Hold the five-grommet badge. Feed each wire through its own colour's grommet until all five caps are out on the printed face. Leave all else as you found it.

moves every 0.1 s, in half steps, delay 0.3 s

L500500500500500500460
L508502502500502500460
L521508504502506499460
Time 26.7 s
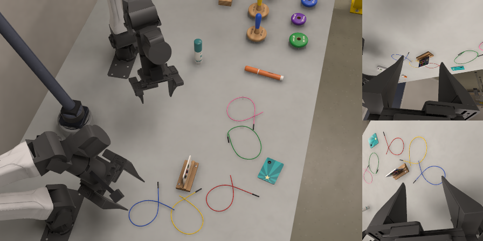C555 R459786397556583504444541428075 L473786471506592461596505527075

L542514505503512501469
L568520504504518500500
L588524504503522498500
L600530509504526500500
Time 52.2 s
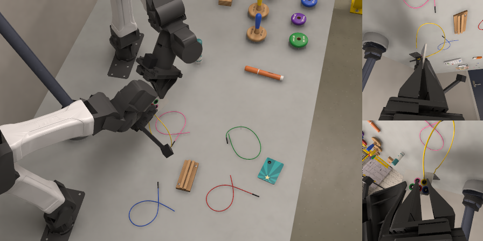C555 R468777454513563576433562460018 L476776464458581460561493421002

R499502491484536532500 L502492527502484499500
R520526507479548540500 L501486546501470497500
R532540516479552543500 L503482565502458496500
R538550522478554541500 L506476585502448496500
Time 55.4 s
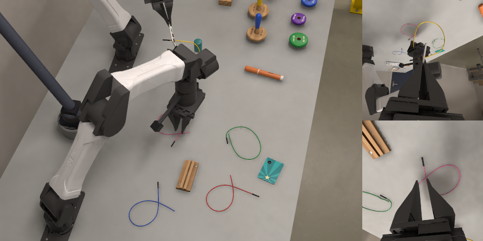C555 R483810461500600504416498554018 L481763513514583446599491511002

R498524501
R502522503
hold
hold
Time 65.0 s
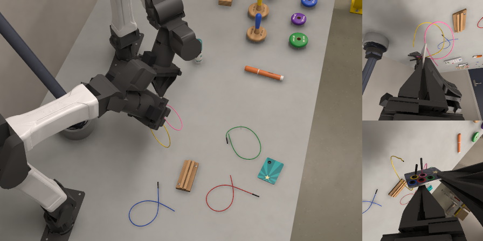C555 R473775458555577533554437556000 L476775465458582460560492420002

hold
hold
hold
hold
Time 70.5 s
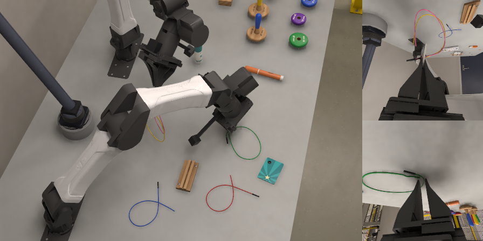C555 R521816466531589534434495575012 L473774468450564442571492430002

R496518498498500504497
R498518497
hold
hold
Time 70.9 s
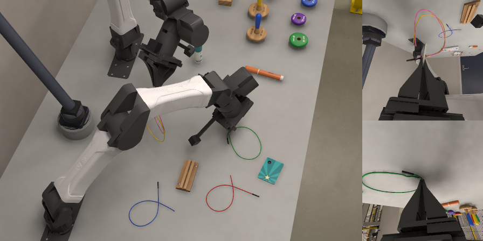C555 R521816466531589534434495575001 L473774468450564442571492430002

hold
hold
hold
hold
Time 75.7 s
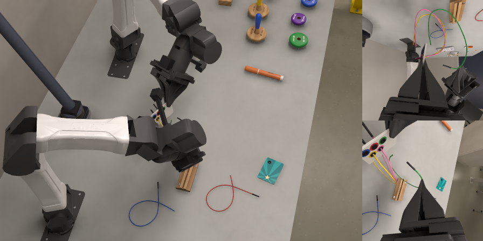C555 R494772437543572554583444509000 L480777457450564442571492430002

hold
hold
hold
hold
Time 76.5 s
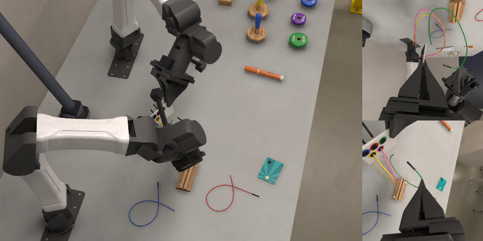C555 R494772437543572554583444509000 L480777457450564442571491430002

hold
hold
hold
hold
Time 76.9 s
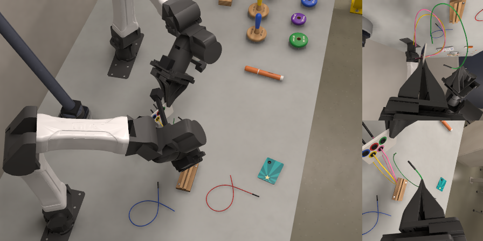C555 R494772437543572554583444509000 L480777457450564442571491430002

R496504505
R488508512
R484508516
R482504517
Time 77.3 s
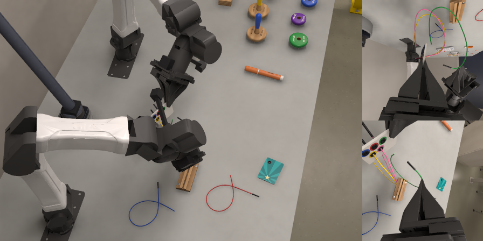C555 R494772437543572554583444509000 L480777457450564442571491430002

R485502514505498504500
R486502513508496509500
R484502516513492514500
R483500515515490517500
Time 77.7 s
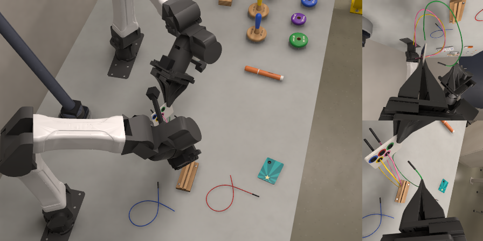C555 R491773439542572555583444509000 L480777457450564442571491430002

R485500514514490515500
R489498509509492511500
R493498504506496506500
hold
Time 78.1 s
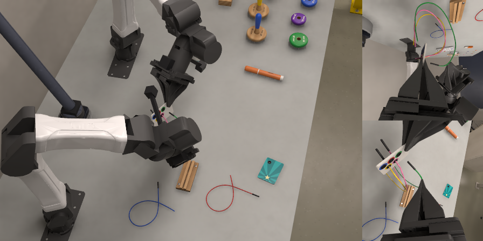C555 R488774442535571561586450510000 L480777457450564442571491430002

R497500502
hold
hold
hold
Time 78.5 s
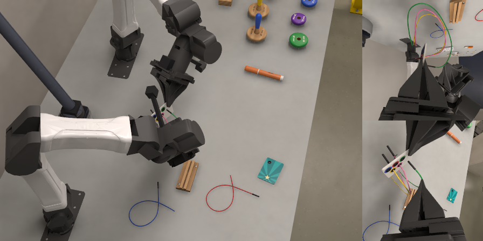C555 R487773443530570565588453510000 L480777457450564442571491430002

hold
hold
hold
hold
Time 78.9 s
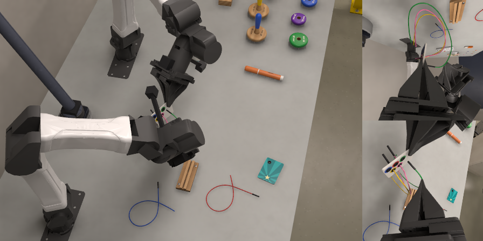C555 R487773443530570565588453510000 L480777457450564442571491430002

hold
hold
hold
R492504502
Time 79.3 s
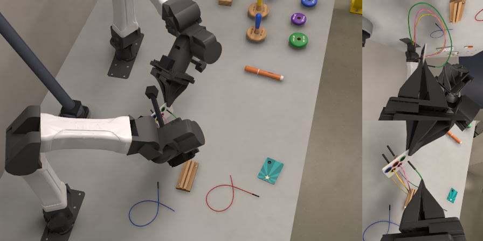C555 R487773443530570565588453510000 L480777457450564442571491430002

R489506504
R490504503
hold
hold
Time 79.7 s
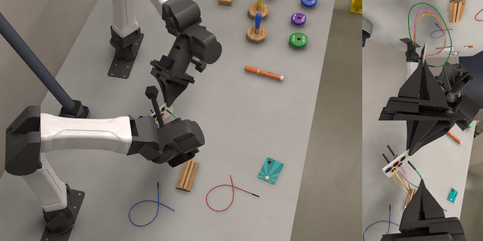C555 R486774443529570565588454510000 L480777457450564442571491430002

R501498502
hold
hold
R501496502
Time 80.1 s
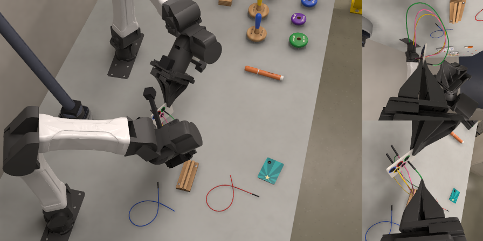C555 R485775443529570565588454510000 L480777457450564442571491430002

R504494502
hold
hold
hold
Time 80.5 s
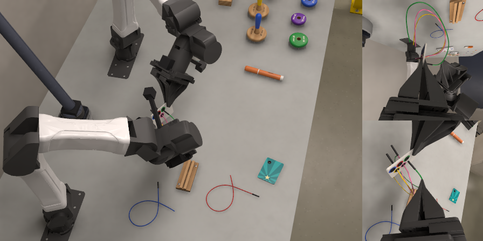C555 R485775443529570565588454511000 L480777457450564442571491430002

hold
hold
hold
R498498501
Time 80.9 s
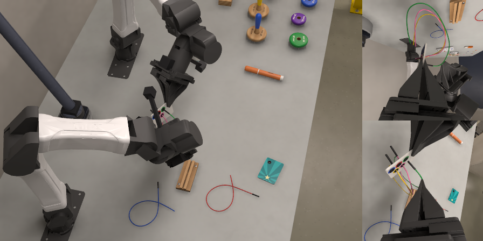C555 R485774443529570565588453511000 L480777457450564442571491430002

hold
R493498504
R491500508
R491502508
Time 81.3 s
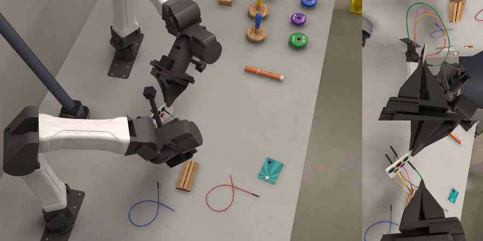C555 R485774443529570565588453511000 L480777457450564442571491430002

R492502507
hold
hold
hold
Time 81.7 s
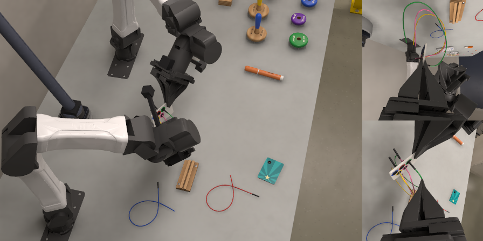C555 R484774444529570565588454511000 L480777457450564442571491430002

hold
hold
hold
hold
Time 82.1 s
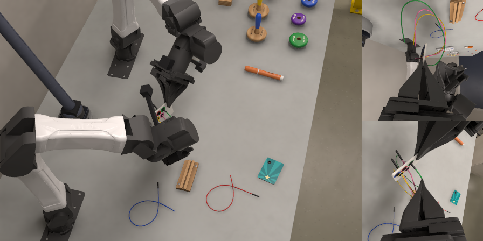C555 R483774445529570565588454511000 L480777457450564442571491430002

hold
R495502507
R489504516
R484504521
R484504521
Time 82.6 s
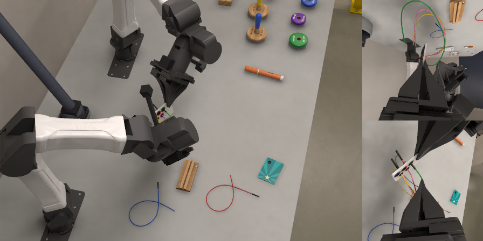C555 R483774445529570565588454511000 L480777457450564442571491430002

R483502519
R485500518
hold
hold
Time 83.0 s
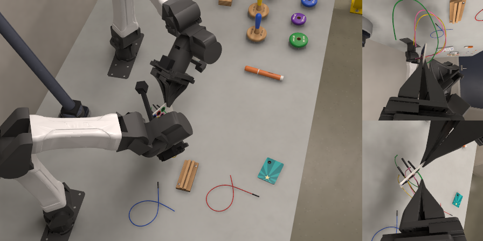C555 R480775448529570565588454511000 L480777457450564442571491430002

R499500503
hold
hold
hold
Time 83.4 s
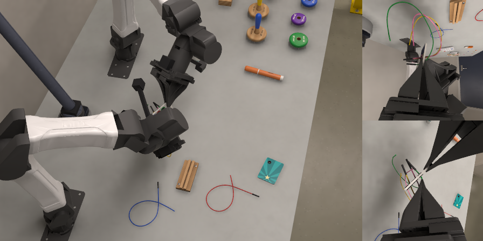C555 R478775451529570565588454510000 L480777457450564442571492430002

hold
hold
hold
hold
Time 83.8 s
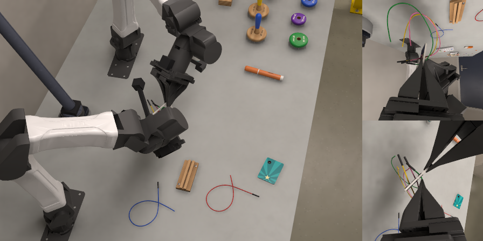C555 R478775451529570565588454510000 L480777457450564442571492430002

hold
hold
hold
hold
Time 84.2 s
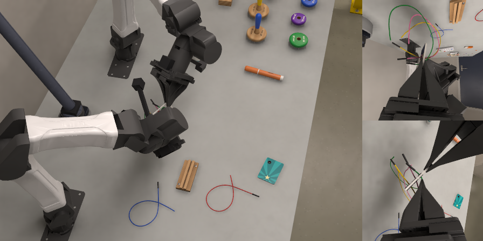C555 R478775451529570565588454510000 L480777457450564442571492430002

hold
hold
R500500500500500500510
R500500500500500500508
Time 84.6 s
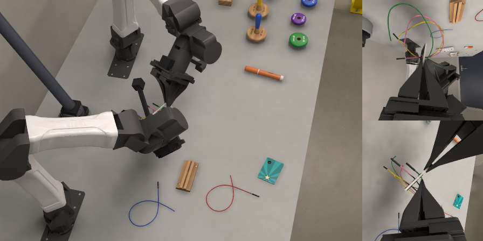C555 R478775451529570565588454510000 L480777457450564442571492430002

hold
hold
hold
R497496495
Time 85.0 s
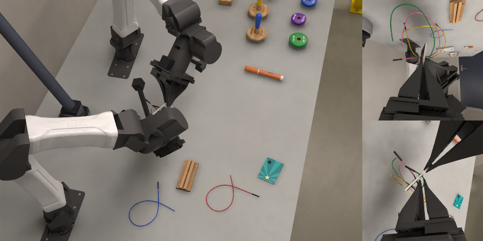C555 R478775451529570565588454510006 L480777457450564442571492430002

R495486487
R489470477
R485452462
R479464445492506502500 L496498505499502498500
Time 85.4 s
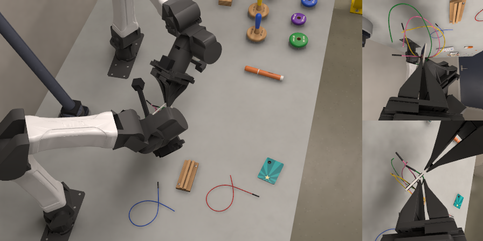C555 R478775450529570565588454510006 L480777457450564442571492430002

R478494427482514508500 L489500520502506496500
R481536421471520514500 L478492534499514491500
R488568424463526517500 L465486546497522488500
R493588428459528517500 L457480553494526485500
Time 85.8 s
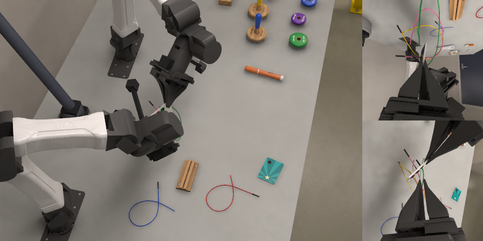C555 R475769442530573562589455509006 L480776457450563441570490429002

R494600430459528517500 L456478556492528486500
R493602428458528520500 L461482548493524488500
R492602426458526520500 L467488535495518491500
R493596437461520525500 L478494522498512492500
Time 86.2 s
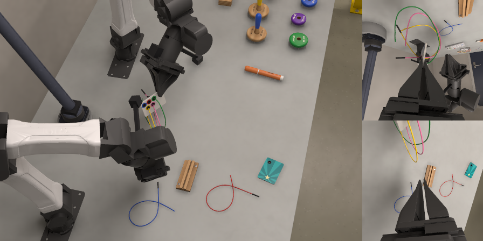C555 R473782428530588538594466504006 L474773465447565446558482421002

R495588456470514532500 L488498512
R498568476480508533500
R498548489487504529500
R500528496492502518500 L499500503500500500500
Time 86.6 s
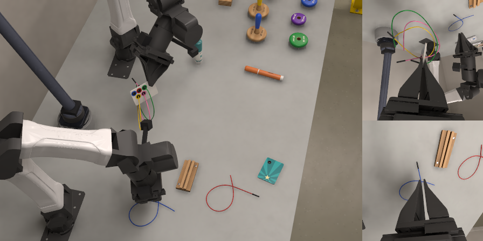C555 R472798416522597513598479497006 L469771471445567450549477416002

hold
hold
hold
hold
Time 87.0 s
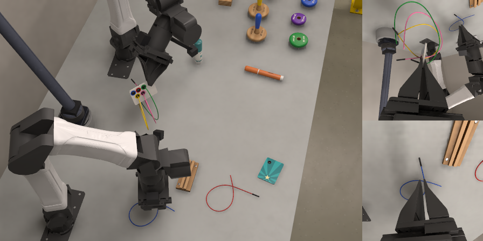C555 R472809414504600502600496495006 L468771471445567450548477416002

hold
hold
hold
hold
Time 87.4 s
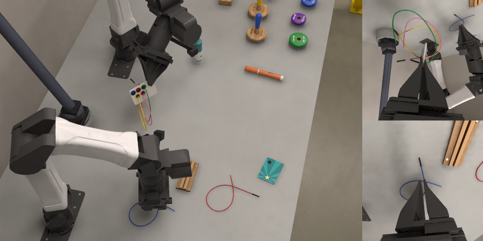C555 R472809414504600502600496496006 L468771471445567450548477416002

hold
hold
hold
R497512495499502503512
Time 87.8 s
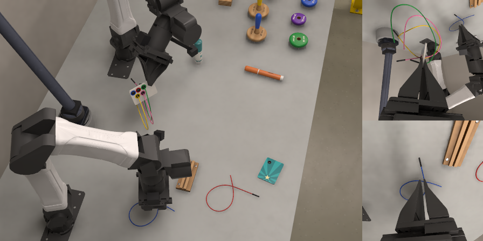C555 R472809414504600502600496496006 L468771471445567450548477416002

R497522490
R496530489499500503500
R497534488
R499534491
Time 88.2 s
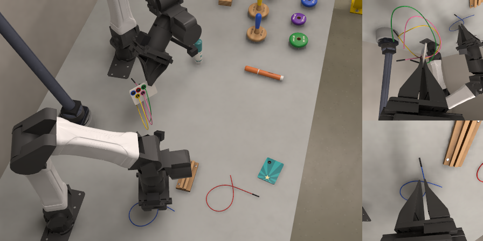C555 R471810413503600502600497495017 L468771471445567450548477416002

R502530496
R503526498
R503524498
hold
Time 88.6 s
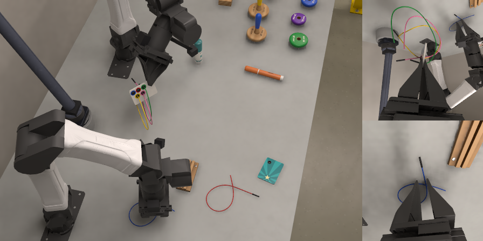C555 R471816411502600502600498495018 L468771471445567450548477416002

R502512499
hold
hold
R502508499497498499497
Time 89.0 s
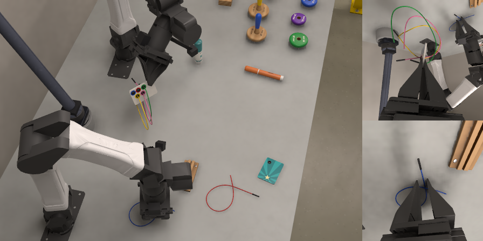C555 R471818411502600503600498495018 L468771471445567450548477416002

R502506499
hold
R499506498498500501497
hold
R499506498498500501497
hold
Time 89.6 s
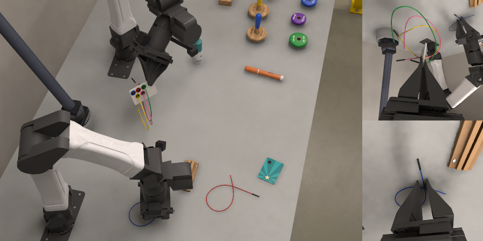C555 R471818412502600503600498495015 L468771471445567450548477416002

R497506499498500501497
hold
R499508498498500501497
hold
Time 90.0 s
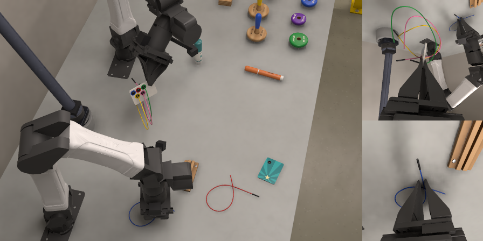C555 R472818412503600503600498495011 L468771471445567450548477416002

hold
R497494499 L500502488
R498478501501500497500 L505504474
R504454502502500487500 L513510451
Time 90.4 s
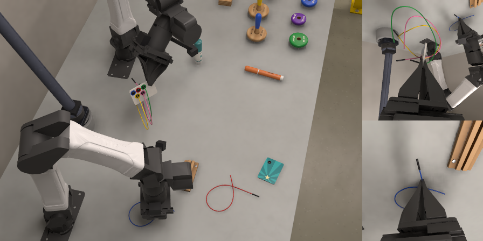C555 R472818412503600503600497495001 L468771471445567450548477416002

R508432502505500476500 L520516435
R506416506505496469500 L524520423501500497500
R503406510505488465500 L527520419
R503398512499476466500 L523516433
